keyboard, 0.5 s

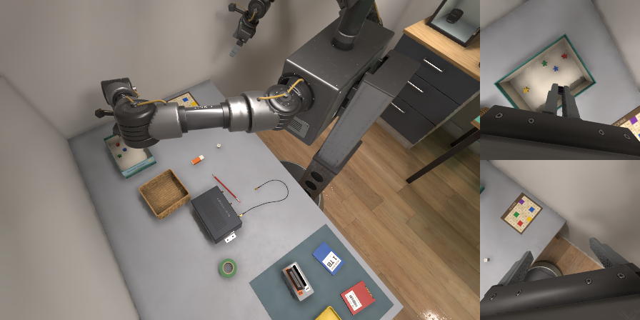R 4 697 998, -45 89 12, 10 -8 99, 110. L -435 857 598, -29 95 7, 21 -1 98, 10. Base. Camera 969, 4 87 50, 100 -4 0

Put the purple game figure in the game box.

L> a2 f14 s2 x2
